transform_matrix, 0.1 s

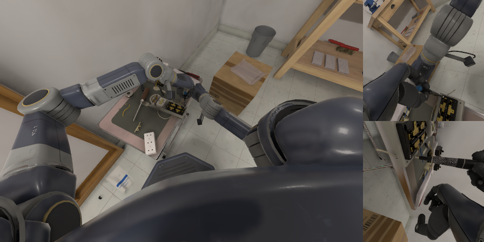R 490 -269 522, 52 -62 -59, 77 64 0, 13, tips 18 27 106, 18 67 108, 7 44 74, -10 40 66, -21 39 59. L 437 -152 604, 5 -4 -100, -5 100 -4, 4, tips 12 -36 124, 23 -53 125, 6 -59 125, -10 -43 56, -22 -42 51. Camera 91 -20 1083, 42 -13 -90, -31 -95 0
right matrix: -0.376 0.767 0.520 0.490 0.453 0.641 -0.619 -0.269 -0.808 0.003 -0.589 0.522; gripper: 0.013; thumb: 0.018 0.027 0.106; index: 0.018 0.067 0.108; middle: 0.007 0.044 0.074; ring: -0.010 0.040 0.066; little: -0.021 0.039 0.059
left matrix: -0.998 -0.047 0.047 0.437 -0.049 0.998 -0.041 -0.152 -0.045 -0.043 -0.998 0.604; gripper: 0.004; thumb: 0.012 -0.036 0.124; index: 0.023 -0.053 0.125; middle: 0.006 -0.059 0.125; ring: -0.010 -0.043 0.056; little: -0.022 -0.042 0.051

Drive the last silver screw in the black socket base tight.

right matrix: -0.376 0.767 0.519 0.490 0.453 0.641 -0.619 -0.269 -0.808 0.002 -0.589 0.522; ring: -0.010 0.041 0.066
left matrix: -0.937 -0.344 0.055 0.436 -0.346 0.938 -0.028 -0.153 -0.042 -0.045 -0.998 0.604; gripper: 0.000; thumb: 0.014 -0.051 0.119; index: 0.022 -0.048 0.122; middle: 0.006 -0.050 0.122; ring: -0.011 -0.043 0.056; little: -0.021 -0.041 0.051
